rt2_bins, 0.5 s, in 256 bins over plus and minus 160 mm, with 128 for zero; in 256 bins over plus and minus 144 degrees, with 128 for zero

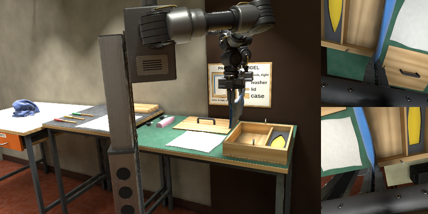R 398 51 237, 0 0 -100, 86 -51 0, 4. L 506 234 237, 0 0 -100, -86 50 0, 4. Base. Camera 60 -1158 535, 0 97 -23, 100 -2 -7

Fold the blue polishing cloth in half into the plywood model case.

0 128 128 128 128 128 128 255 128 128 128 128 128 128 252 128 128 128
